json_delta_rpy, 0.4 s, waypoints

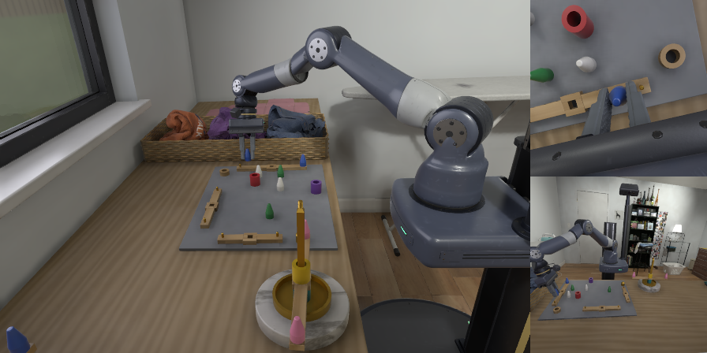R 568 -321 62, 0 34 -94, 100 1 0, 20. Camera 422 775 524, 8 -89 -44, -100 -6 -5

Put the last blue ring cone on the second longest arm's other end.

{"arm": {"position": {"x": 9.5, "y": -1.3, "z": -1.6}, "grip": 0.09}}
